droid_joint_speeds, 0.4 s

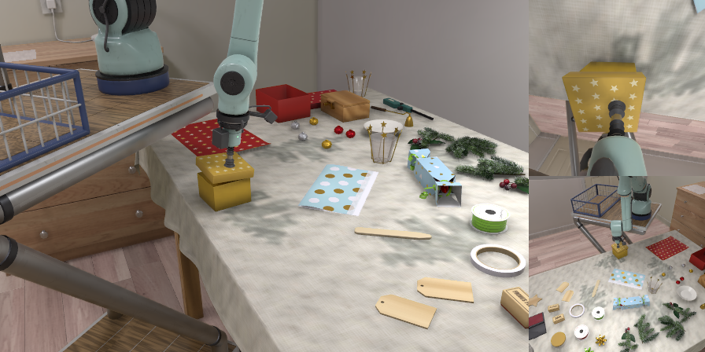R joints 87 49 -3 142 -21 -3 -49, 191 -364 838, -2 14 -99, -33 -94 -12, 0. Camera -686 -935 1290, 80 44 -42, 47 -88 -4

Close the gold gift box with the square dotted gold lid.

[-0.03, 0.06, -0.04, 0.02, 0.01, -0.09, -0.01, 1.00]
